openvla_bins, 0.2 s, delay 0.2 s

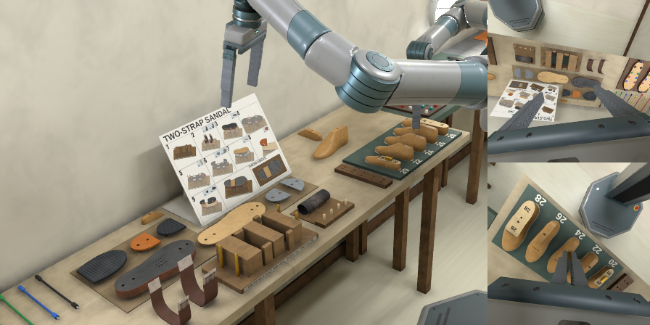R 599 -132 2140, 8 89 45, -20 46 -87, 9. L -9 -168 1445, -10 84 54, -44 45 -78, 128. Base. Camera 1001, -8 -89 -46

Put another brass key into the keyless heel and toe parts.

150 113 155 130 153 141 1 128 128 128 128 128 128 255 128 128 128
